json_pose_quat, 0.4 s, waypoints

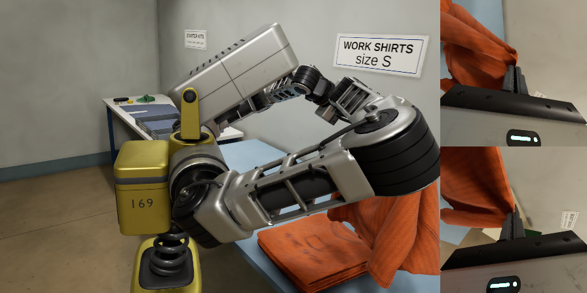R 521 -105 496, 85 0 -53, 53 0 85, 2. L 519 110 496, 85 0 -53, 53 0 85, 3. Base. Camera -1 -688 724, 14 93 -34, 99 -15 2
{"right": {"position": [0.521, -0.105, 0.496], "rotation": [0.343, 0.618, 0.619, 0.341], "gripper": 0.002}, "left": {"position": [0.519, 0.110, 0.496], "rotation": [0.343, 0.619, 0.619, 0.341], "gripper": 0.003}, "base": [0.000, 0.000, 0.000]}

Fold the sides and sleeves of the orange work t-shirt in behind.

{"right": {"position": [0.520, -0.105, 0.497], "rotation": [0.343, 0.618, 0.619, 0.342], "gripper": 0.000}, "left": {"position": [0.519, 0.109, 0.497], "rotation": [0.343, 0.618, 0.619, 0.342], "gripper": 0.000}, "base": [0.015, 0.001, 0.180]}
